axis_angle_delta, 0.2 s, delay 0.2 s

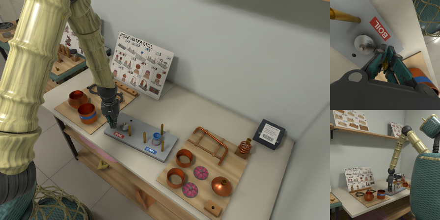R 555 -169 64, 0 1 -100, -55 84 1, 4. Base. Camera 30 -694 913, 63 28 -72, 46 -89 5

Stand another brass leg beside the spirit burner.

position: 0.0 0.0 -0.1; rotation: -0.74 -0.68 -0.04 0.1; gripper: 1.8
base: 0.0 0.0 0.0
